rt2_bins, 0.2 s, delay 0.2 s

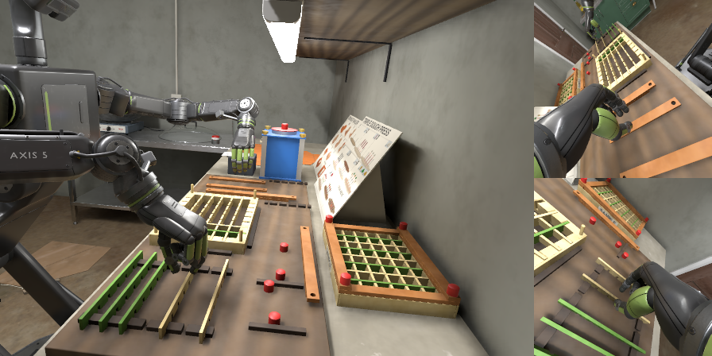R 495 -295 907, 0 1 -100, 100 9 0, 7, tips 15 31 124, 15 63 125, 6 43 74, -10 40 66, -21 39 59. L 490 299 937, 1 0 -100, -1 100 -1, 17, tips 15 -31 124, 21 -63 126, 5 -63 126, -13 -63 121, -27 -66 109. Base. Camera 658 -793 1232, -6 96 -28, 99 8 7

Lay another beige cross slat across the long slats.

0 128 124 127 129 128 121 236 128 128 128 128 128 128 128 128 128 128 128 128 128 128 128 128 128 128 128 128 128 210 128 128 128 128 128 128 128 128 128 128 128 128 128 128 128 128 128 128
